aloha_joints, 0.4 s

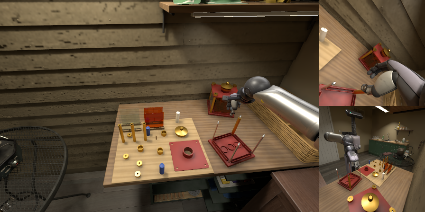R joints 117 54 63 73 87 58 -149, 626 -336 182, -1 -2 -100, 98 -20 -1, 26, tips 13 19 105, 20 58 106, 6 59 106, -8 34 55. Torso joints 738. Base. Camera 138 -5 594, 79 -2 -61, -2 -100 0
[2.040, 0.947, 1.094, 1.267, 1.516, 1.017, -2.593, 0.33, 0.013, 0.019, 0.105, 0.020, 0.058, 0.106, 0.006, 0.059, 0.106, -0.008, 0.034, 0.055, 0.738, 0.000, 0.000, 0.000]

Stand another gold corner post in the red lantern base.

[2.052, 0.844, 1.105, 1.460, 1.495, 0.991, -2.462, 0.33, 0.013, 0.019, 0.105, 0.020, 0.059, 0.106, 0.006, 0.059, 0.105, -0.008, 0.034, 0.055, 0.738, 0.000, 0.000, 0.000]
